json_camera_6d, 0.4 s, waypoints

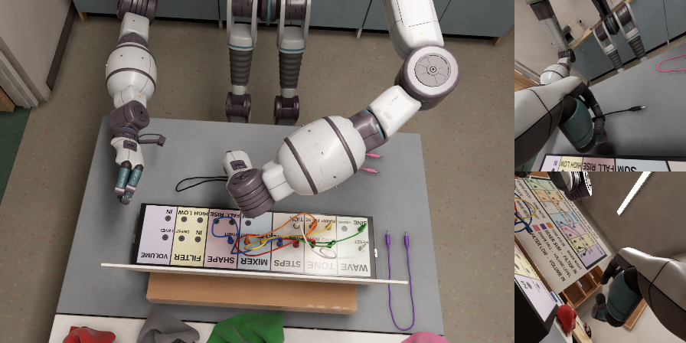R -333 80 1096, -21 98 -7, 37 2 -93, 12, tips 24 35 133, 26 81 135, 9 54 93. L -57 30 1200, -13 41 90, 30 88 -36, 0, tips 24 -43 134, 28 -68 136, 9 -56 78. Base. Camera 1194, 3 -43 -90
{"right": {"position": [-0.333, 0.080, 1.096], "rotation": [0.906, 0.221, 0.361, 0.367, 0.016, -0.930], "gripper": 0.012, "thumb": [0.024, 0.035, 0.133], "index": [0.026, 0.081, 0.135], "middle": [0.009, 0.054, 0.093]}, "left": {"position": [-0.057, 0.030, 1.200], "rotation": [0.944, -0.224, 0.241, 0.301, 0.885, -0.356], "gripper": 0.000, "thumb": [0.024, -0.043, 0.134], "index": [0.028, -0.068, 0.136], "middle": [0.009, -0.056, 0.078]}, "base": [0.000, 0.000, 0.000]}

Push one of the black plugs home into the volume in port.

{"right": {"position": [-0.334, 0.079, 1.096], "rotation": [0.906, 0.222, 0.361, 0.367, 0.016, -0.930], "gripper": 0.012, "thumb": [0.024, 0.035, 0.133], "index": [0.026, 0.081, 0.135], "middle": [0.009, 0.054, 0.093]}, "left": {"position": [-0.130, 0.054, 1.163], "rotation": [0.722, -0.211, 0.659, 0.508, 0.809, -0.297], "gripper": 0.001, "thumb": [0.025, -0.053, 0.128], "index": [0.029, -0.059, 0.130], "middle": [0.009, -0.056, 0.078]}, "base": [0.000, 0.000, 0.000]}
